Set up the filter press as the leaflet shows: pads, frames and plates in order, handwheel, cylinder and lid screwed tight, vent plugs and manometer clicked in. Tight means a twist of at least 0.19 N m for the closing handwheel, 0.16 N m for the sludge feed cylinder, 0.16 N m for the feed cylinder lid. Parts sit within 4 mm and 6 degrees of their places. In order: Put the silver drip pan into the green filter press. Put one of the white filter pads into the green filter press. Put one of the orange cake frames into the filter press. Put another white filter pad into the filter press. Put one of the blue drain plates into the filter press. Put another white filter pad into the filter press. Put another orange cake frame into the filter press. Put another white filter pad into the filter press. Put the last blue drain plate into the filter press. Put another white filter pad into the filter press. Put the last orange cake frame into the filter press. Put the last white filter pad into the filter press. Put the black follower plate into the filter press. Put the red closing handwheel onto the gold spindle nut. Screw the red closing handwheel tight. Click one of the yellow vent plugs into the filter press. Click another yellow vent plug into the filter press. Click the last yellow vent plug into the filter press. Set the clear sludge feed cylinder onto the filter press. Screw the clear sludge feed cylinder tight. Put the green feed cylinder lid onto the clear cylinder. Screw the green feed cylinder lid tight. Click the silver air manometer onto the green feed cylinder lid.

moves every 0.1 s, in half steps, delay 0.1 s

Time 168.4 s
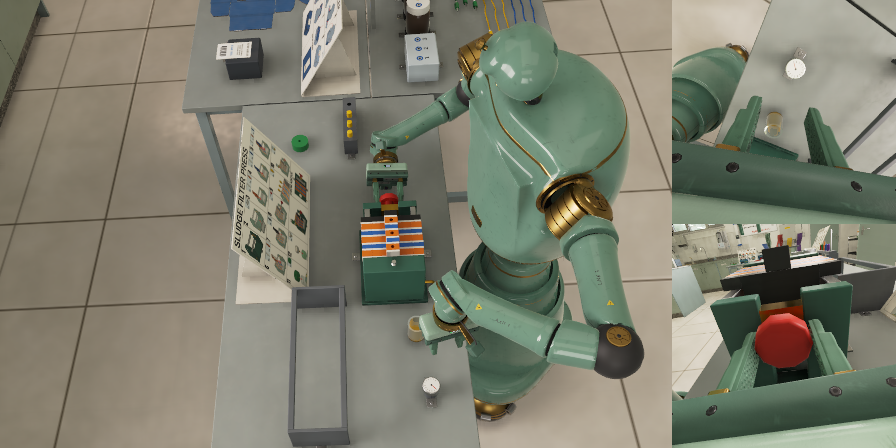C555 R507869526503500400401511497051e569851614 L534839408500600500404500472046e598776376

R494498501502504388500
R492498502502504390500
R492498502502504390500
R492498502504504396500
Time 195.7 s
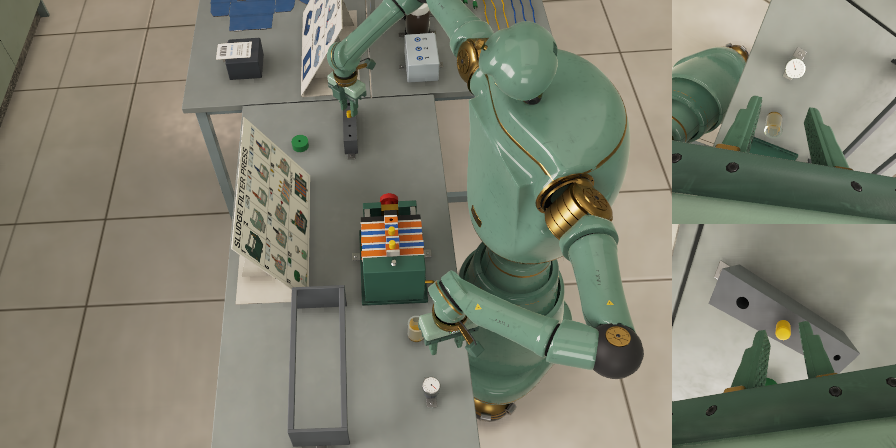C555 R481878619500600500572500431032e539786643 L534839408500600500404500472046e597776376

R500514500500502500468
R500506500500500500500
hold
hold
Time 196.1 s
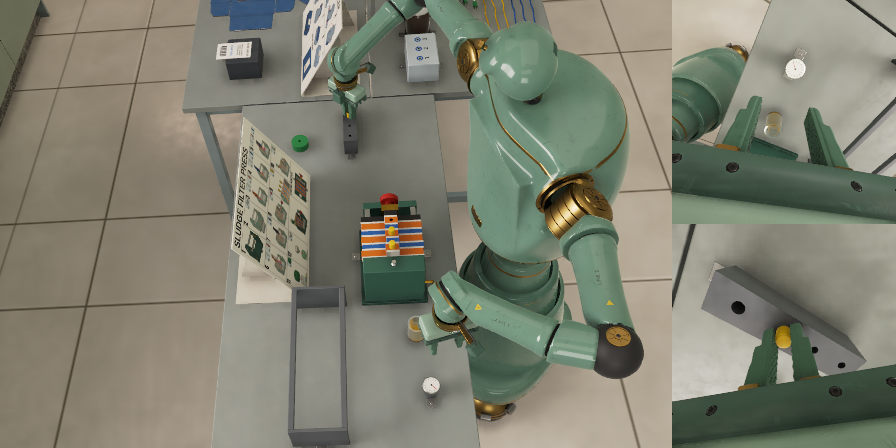C555 R481879619500600500572500431015e539788643 L534839408500600500404500472046e597776376

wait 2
R502478500
R502452493
R506428472
R510418446
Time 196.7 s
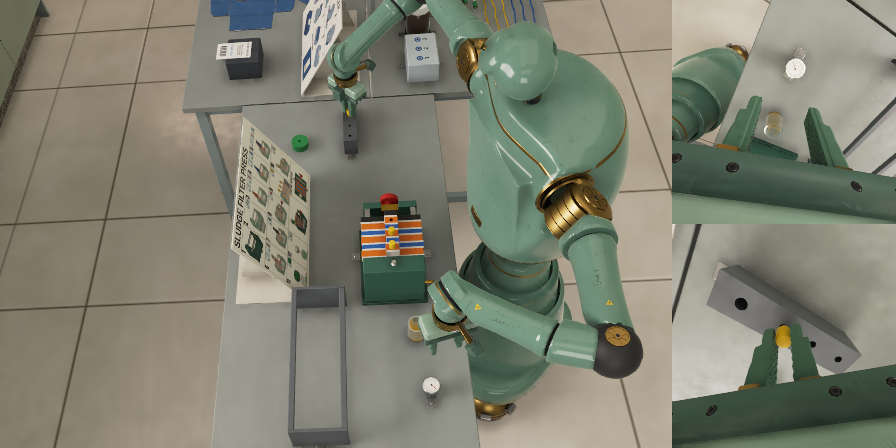C555 R482870616500600500572500431015e540782643 L534839408500600500404500472046e597776376

R518420420
R523430398
R526440385
R527450380498502499500
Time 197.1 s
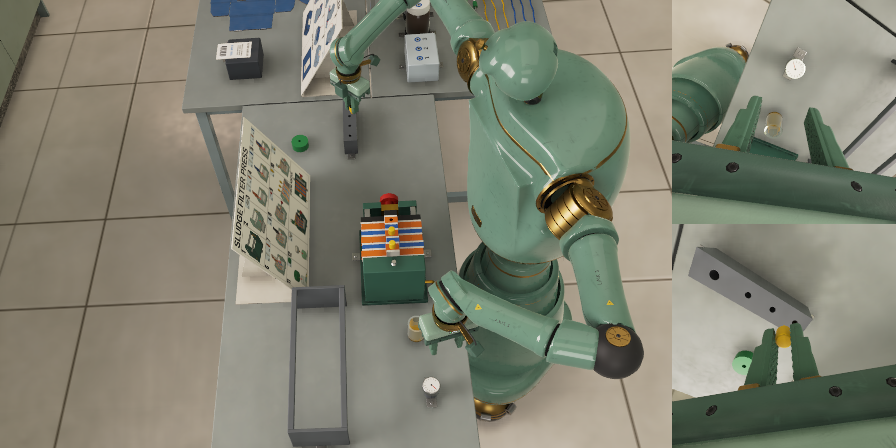C555 R487855596500600501572500431015e539783643 L534839408500600500404500472046e597776376

R528458376
R527464374
R526472370
R528478368
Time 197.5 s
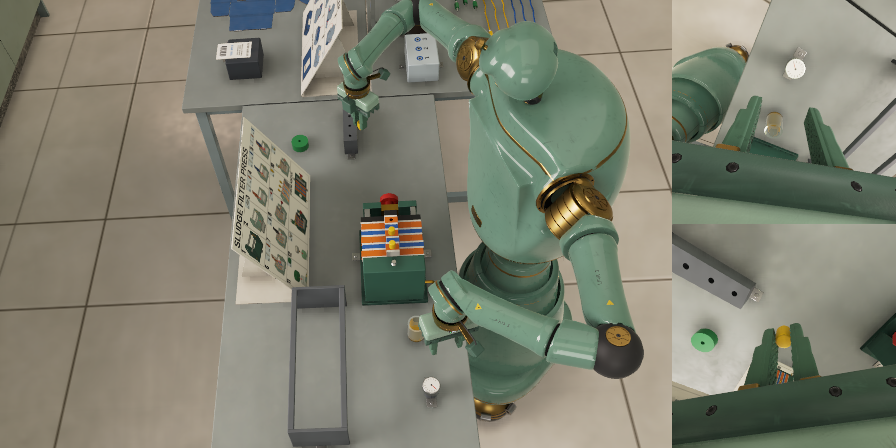C555 R493847571500600500572500430015e526806633 L534839408500600500404500472046e597776376

R528482368
R528484370
R532490369
R532494369e423510379
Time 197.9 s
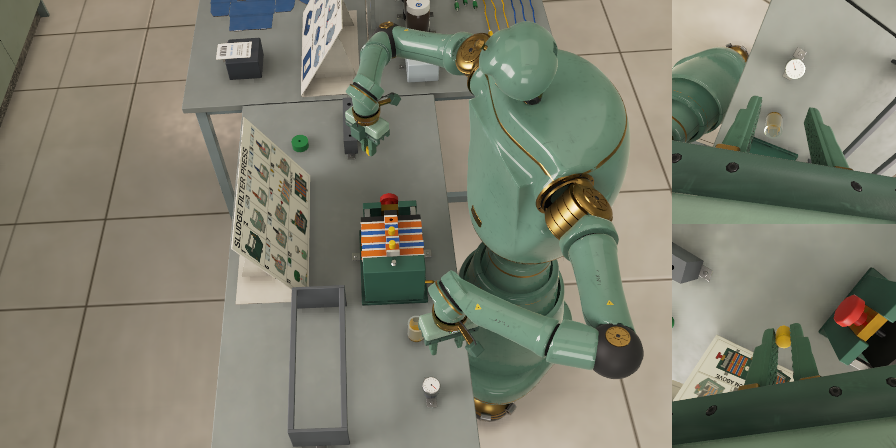C555 R499844543500600501572501430015e505810611 L534839408500600500404500472046e597776376

R532496369e436510371
R532498369496500501500e449506368
R531500373e465504371
R529502382e479504380
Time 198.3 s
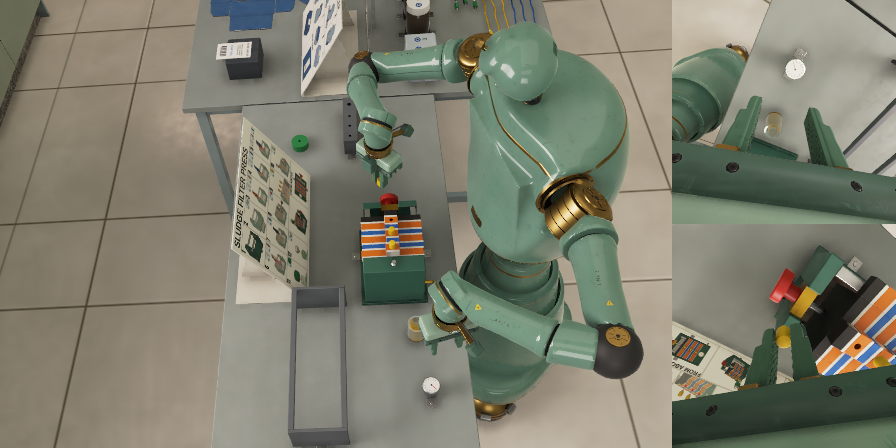C555 R505844519500600501572501431015e493811583 L534839408500600500404500472046e597776376

R523504410e492506407
R516502440e500506440
R509500469
hold
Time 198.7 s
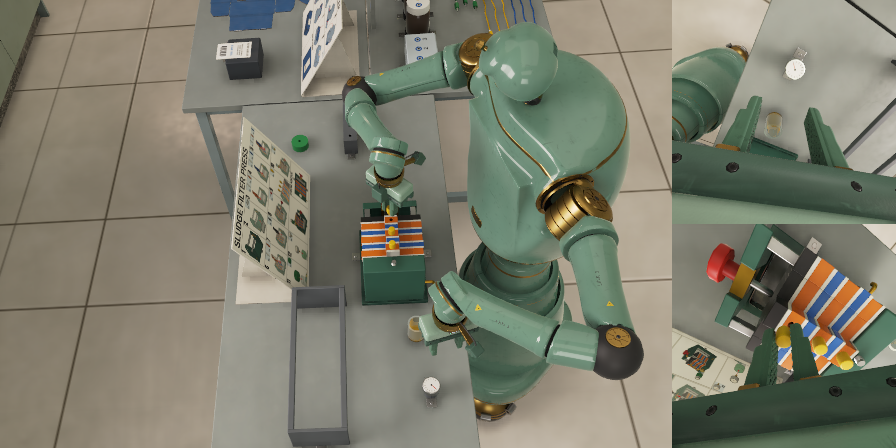C555 R509844502500600501572501430015e492811569 L534839408500600500404500472046e597776376

hold
hold
R500502502
R500506502
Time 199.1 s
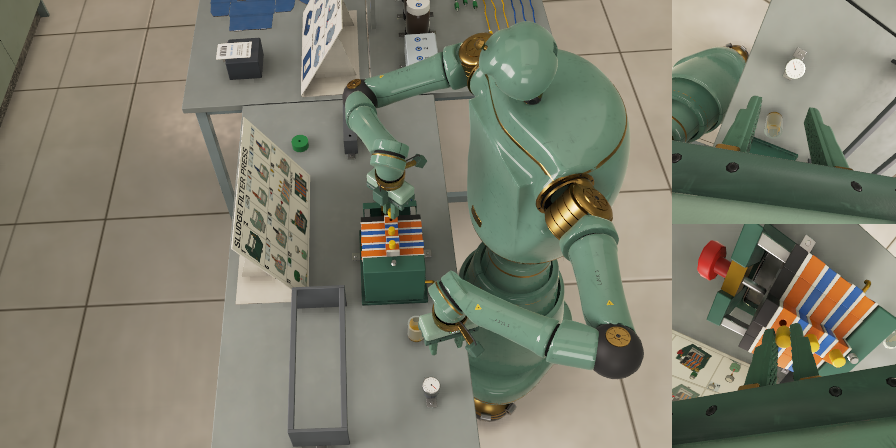C555 R509845502500600500572500430015e492812569 L534839408500600500404500472046e597776376

R500510502
R500510502
R500510502
R500510502
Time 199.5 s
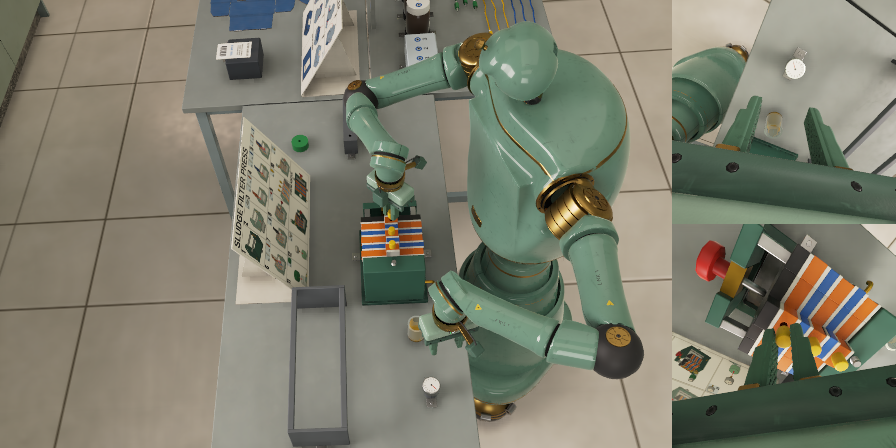C555 R509847502500600500572500430015e493814570 L534839408500600500404500472046e597776376

R500510502
R500510500
R500510500
R502510500
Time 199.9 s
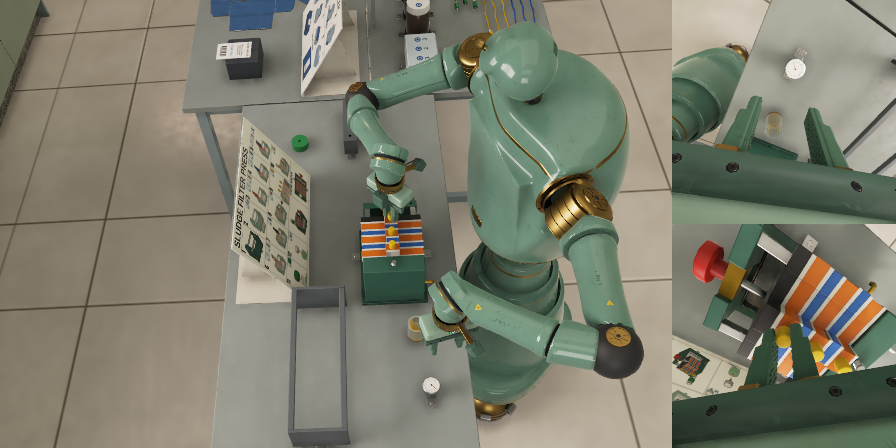C555 R509849502500600500572500430015e494816570 L534839408500600500404500472046e597776376

R502510501
R500508502
R500514502
R500500500500500500500
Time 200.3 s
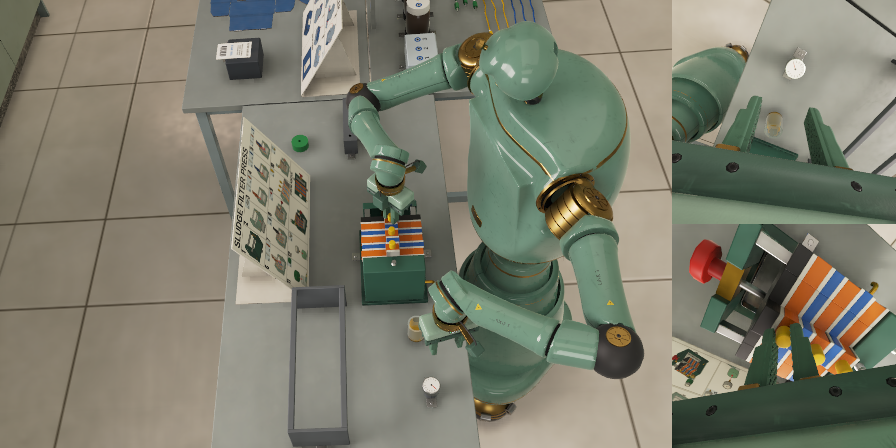C555 R509850502500600499572500430015e494816570 L534839408500600500404500472046e597776376

hold
hold
hold
hold
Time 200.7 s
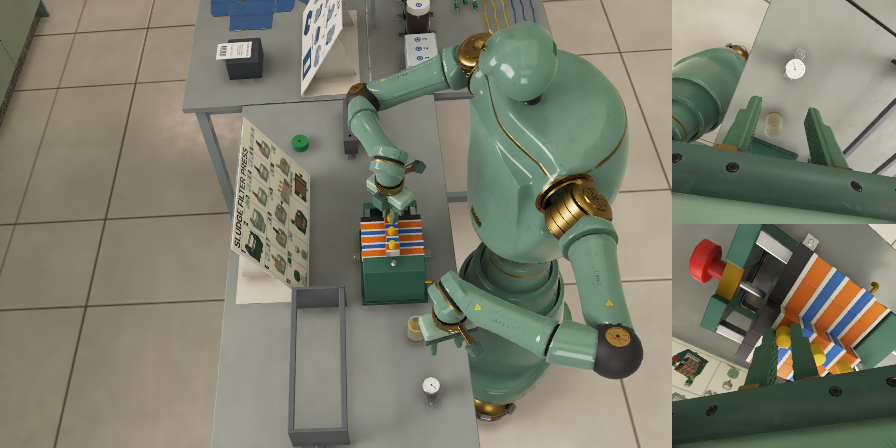C555 R509850502500600500572500430015e494816570 L534839408500600500404500472046e597776376

hold
hold
R500502502500500498500
R500506502
R502510501500500500500
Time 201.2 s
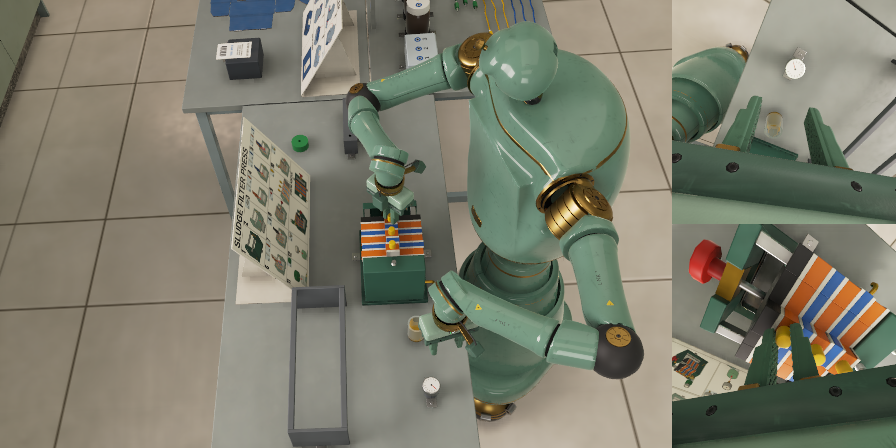C555 R509850502500600499572499430015e494816570 L534839408500600500404500472046e597776376

R502514501
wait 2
R500506502
R500498502
R500496502
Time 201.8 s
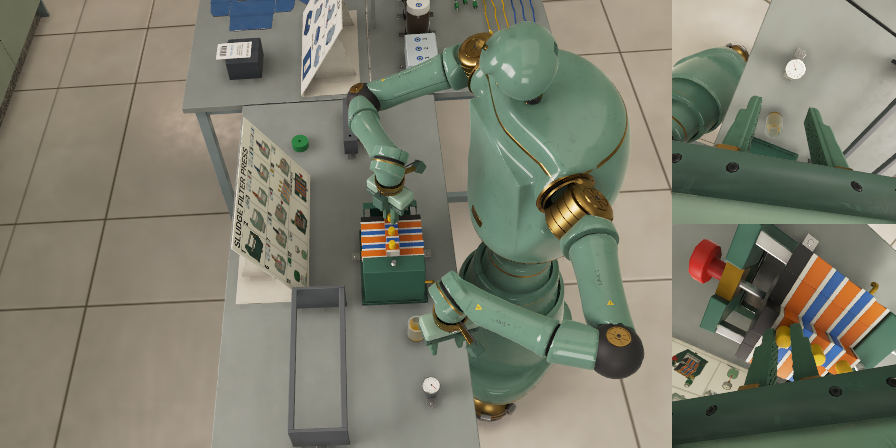C555 R509850502500600500572499430015e494816570 L534839408500600500404500472046e597776376

hold
hold
R502498500
R502498500500500500517
hold
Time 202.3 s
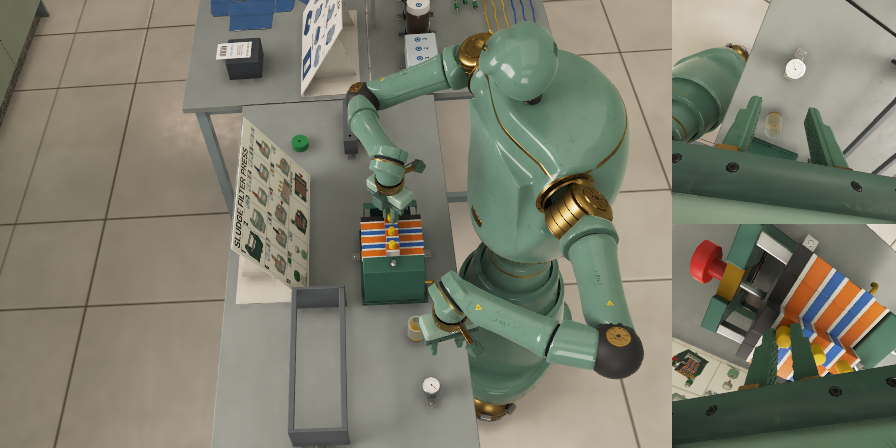C555 R509850502500600500572500430015e494815570 L534839408500600500404500472046e597776376

hold
hold
R500496502 L500500502500498500520
R500482500 L497510511500490500500
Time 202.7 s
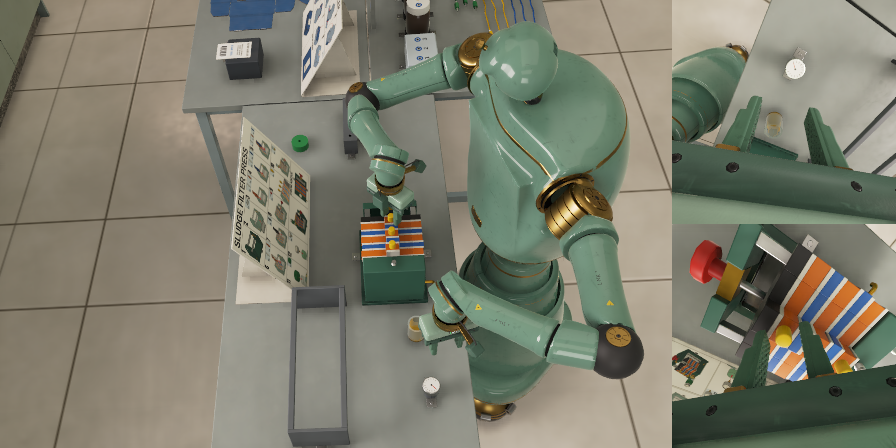C555 R509849502500600500572500430032e494815570 L534839408500600500404500471057e597776376

R499466502500498500500 L494520524500480500500
R494460516500492500500e490470511 L488536542500464500500
R489464538500484500500 L481550558500448502500e438500507
R480474569500472500500e499476570 L476562572502436501500e423508513
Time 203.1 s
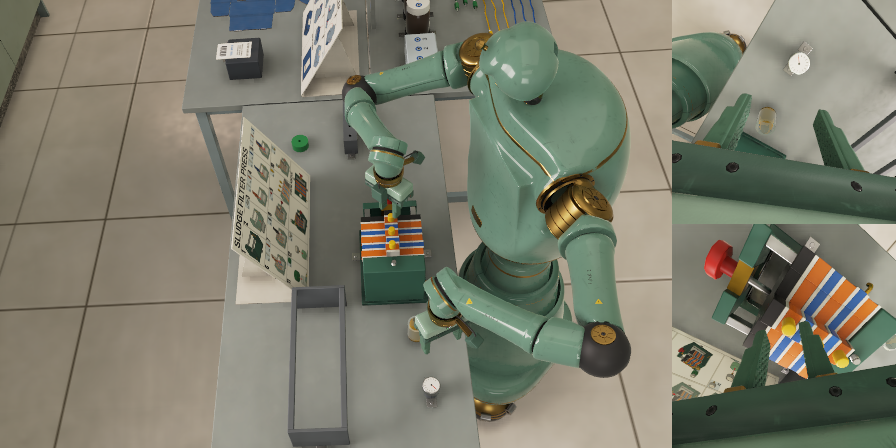C555 R507841508500600500578500437032e492809573 L530849418500600500418500443066e588775377

R470482596500460500500e508478601 L475566576502432501500
R464488614500452500500e523484620 L474568580500430502500
R463494620502448500500e536494625 L476568580500428502500
R462496622502448500500e548492622 L477562574502434501500
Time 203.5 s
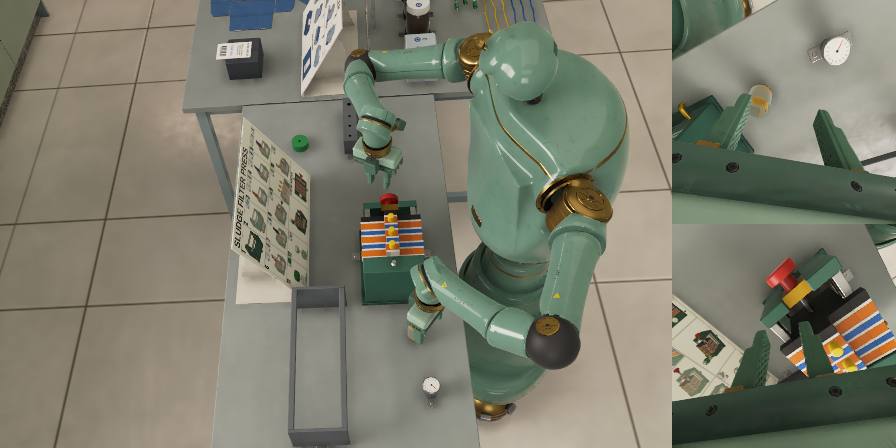C555 R500839528500600499593500463032e496806597 L525861432500600499452499412066e567777383

R462498624502448500500 L480556562502442501500
R462498624502448500500 L487540546502458501500
R464496624502448500500 L491526531502472501500
R467496617502450500500e572498577 L496512515502486501500
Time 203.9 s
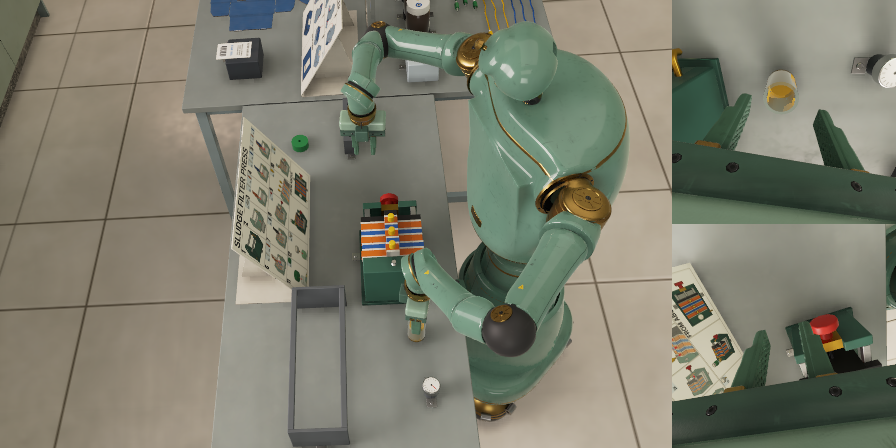C555 R491838557500600500600500506032e511805621 L522871443500600500484500401066e555781389

R470498604502456500500
R476500578502466500500
R484498551500478500500 L500498500500500500500
R492500525500490502500
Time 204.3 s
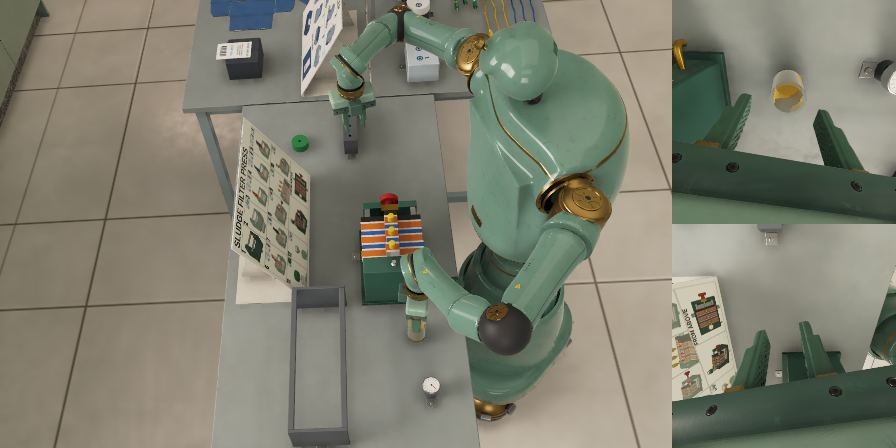C555 R487838571501600499596499527032e522804631 L522871443500600500485500401066e555781390

R498500509 L500500500
R500500502502500500500
hold
hold
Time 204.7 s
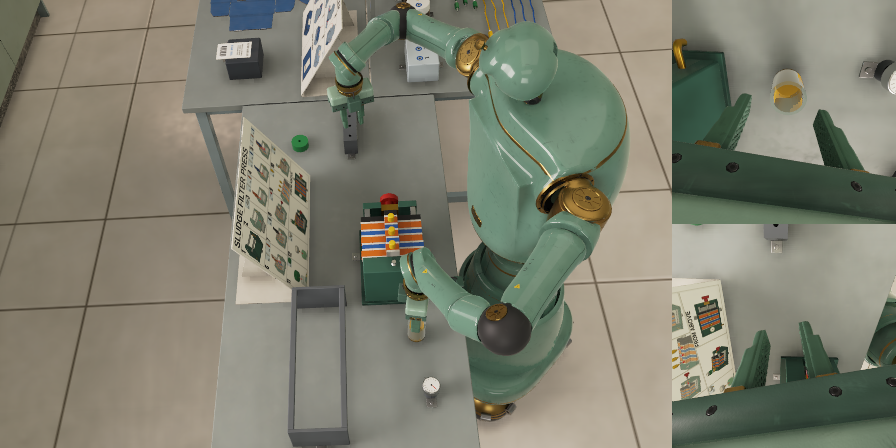C555 R486838572500600500596500528032e522804631 L522871443500600500485500401066e555781390

L499520496
L498544490
L500556492
L501554498
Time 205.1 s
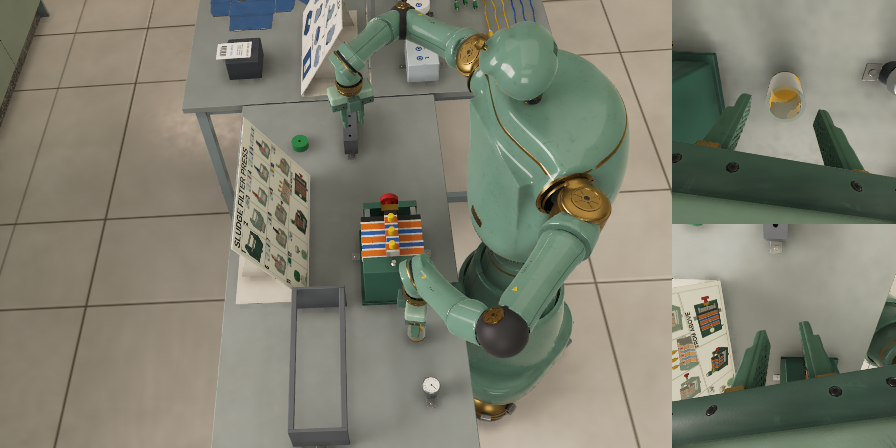C555 R486838572500600500596499528032e522804631 L521879442500600500485500401066e554786390

L500538500
L500520500499500502460
L500508500499500502460
L502502501500500500460
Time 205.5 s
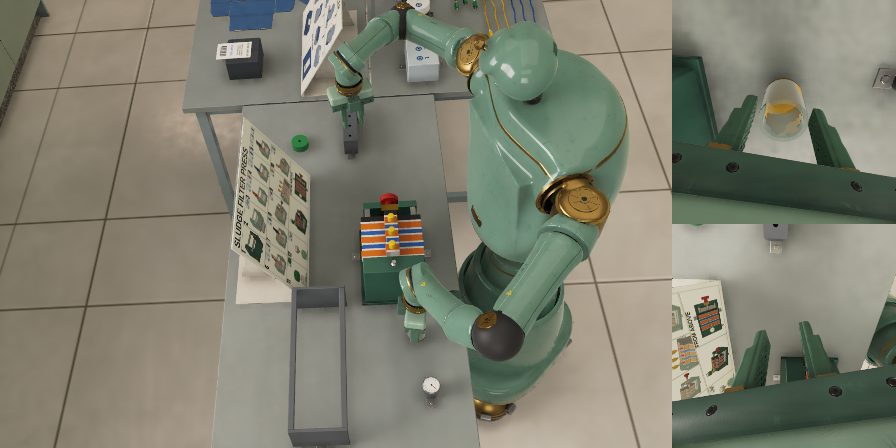C555 R486838572500600500596500528032e522804631 L521885442500600499485499401043e553790391

L502500500500500500490
L502500500500500500490
L502500500500500500490
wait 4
L500482500
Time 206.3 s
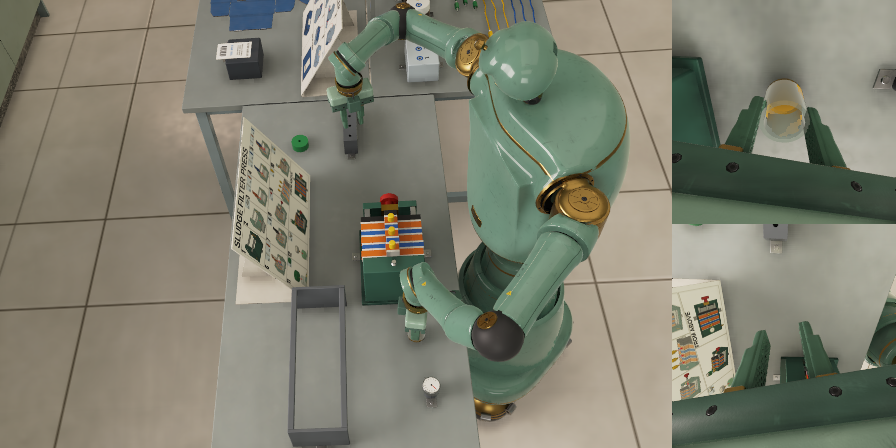C555 R486838572500600500596499528032e522804631 L522884442500600499485499401043e553790391

L500458502500498500500
L498428507500490500500
L493404514500482498500
L485392524500468498500
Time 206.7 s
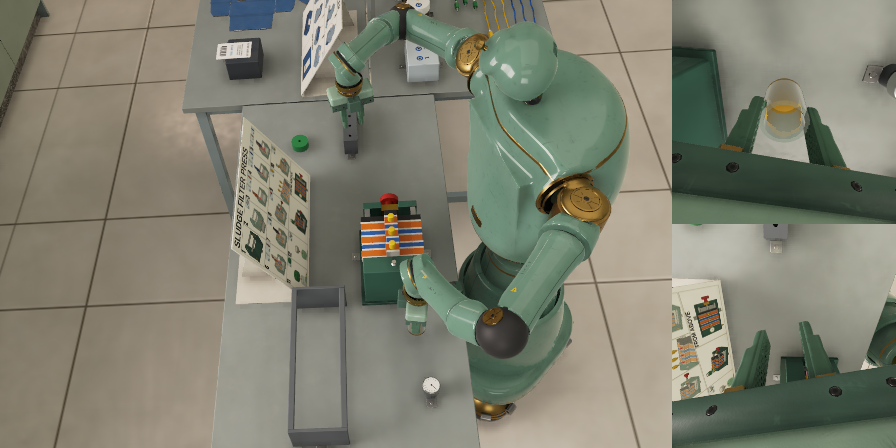C555 R486838572500600500596499528032e522804631 L520868444500600500495499400043e554781390

L479390534500454500500
L474398543500442500500
L471408550500436500500e473420548
L468426553500432500500e469428557
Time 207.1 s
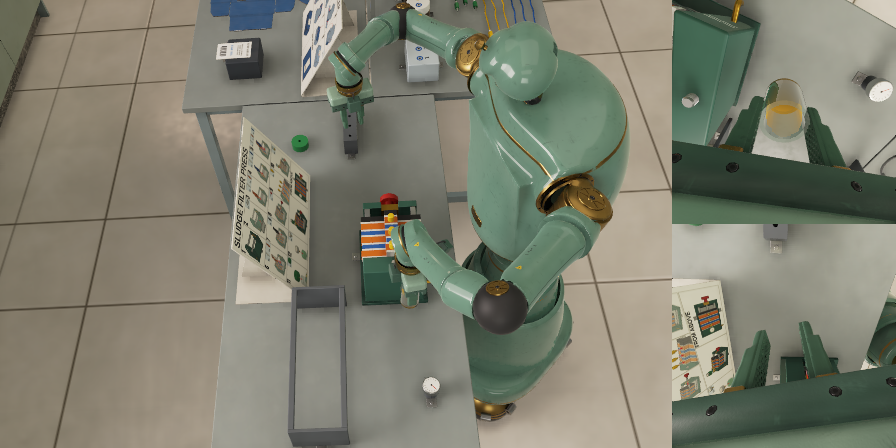C555 R486838572501600500596499528032e522804631 L515849452500600499531499405043e550765397

L468444555500430500500e469440559
L470462553502432500500e471454558
L473472548502436501500e476460555
L478482536500450502500e481476542
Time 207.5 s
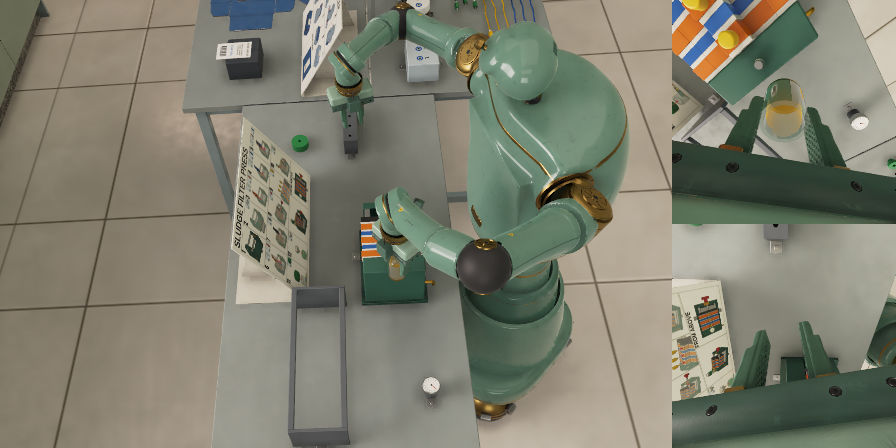C555 R486838572501600500596499528032e522804631 L508840463501600500574499432043e544753409

L485490524500468500500e486488528
L493496512500484500500
hold
hold
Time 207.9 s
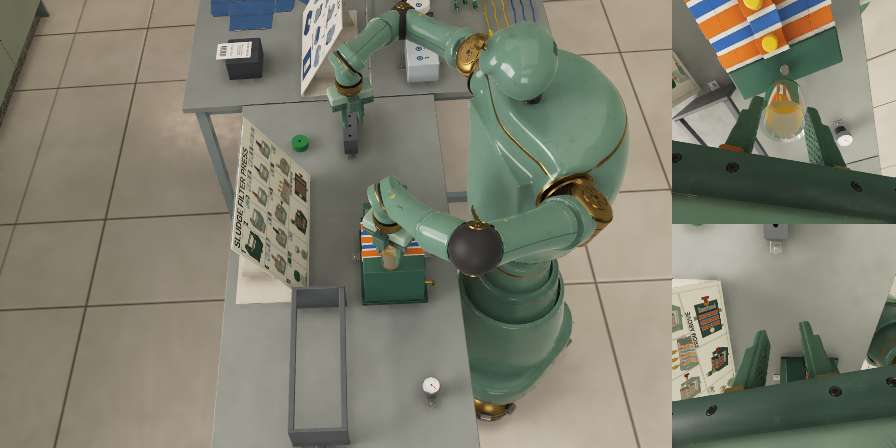C555 R486838572500600500596499528032e522804631 L506839466500600500583499444042e542752414

hold
L502500501
L505502505
L506502509
L506502509
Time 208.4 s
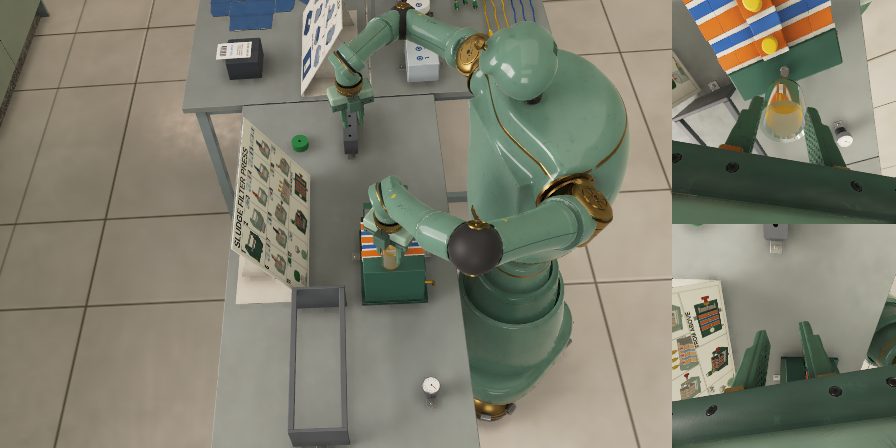C555 R486838572500600500596499528032e522804631 L507840467500600499583499444042e542752414

L506504509500500502500
L506504509
L504504509
L505504511
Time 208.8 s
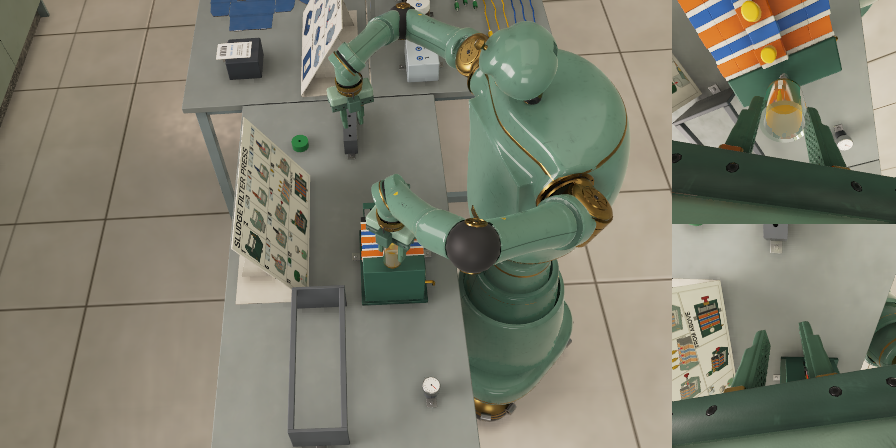C555 R486838572500600500596499528032e522804631 L508841469500600500583500444042e541752415

L507504511
L506504509
L506506507
L503508503
